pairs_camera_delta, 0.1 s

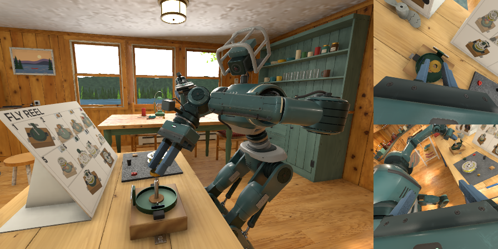R 12 -173 1035, 24 58 -78, -96 25 -11, 110. L -73 105 438, -52 82 -22, -60 -17 78, 31. Base. Camera 305, 1 -98 -18

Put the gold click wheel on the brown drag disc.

R: position x=+0 y=+0 z=+0 | L: position x=+1 y=+0 z=-8 rotation rx=-0.5 ry=-1.6 rz=-0.1 grip=-31 | base forward=+0 left=+0 turn_left=+0.0
